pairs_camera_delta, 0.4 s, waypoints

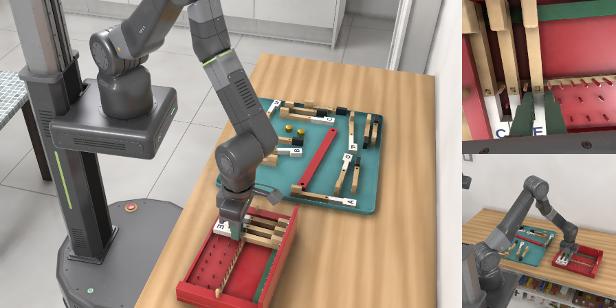R 15 178 1243, 0 78 63, -33 59 -73, 12. Base. Camera 965, -1 -78 -63

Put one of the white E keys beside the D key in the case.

position x=+0 y=+0 z=+0 grip=+15 | base forward=+0 left=-1 turn_left=+0.0
